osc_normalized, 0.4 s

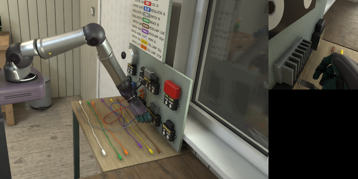R 630 -231 50, 43 -5 -90, -8 -100 2, 10, tips 17 29 105, 18 63 108, 7 43 73, -10 41 64, -22 39 58. Base. Camera -85 -1220 742, 49 78 -39, 86 -50 7

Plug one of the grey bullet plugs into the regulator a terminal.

[-0.204, 0.092, 0.105, -0.007, 0.008, 0.076, 0.90, -0.012, 0.052, -0.011, 0.004, -0.036, -0.020, 0.000, -0.001, -0.013, 0.000, -0.003, -0.007, 0.010, -0.007, -0.009, 0.001, 0.001, 0.002]
